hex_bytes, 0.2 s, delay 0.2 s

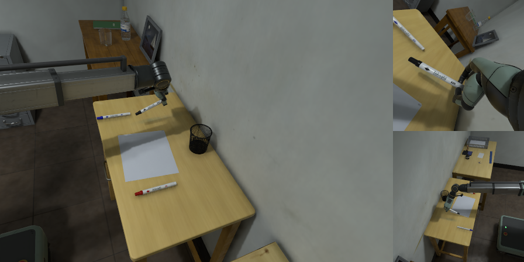R -63 612 908, 33 94 12, -38 1 92, 2, tips 17 34 106, 19 58 108, 6 44 65, -10 41 57. Camera 731, 9 64 77, 99 -13 0

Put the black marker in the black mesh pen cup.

65D66777F7FF6A1811FFF800800800800800800800800800800800800
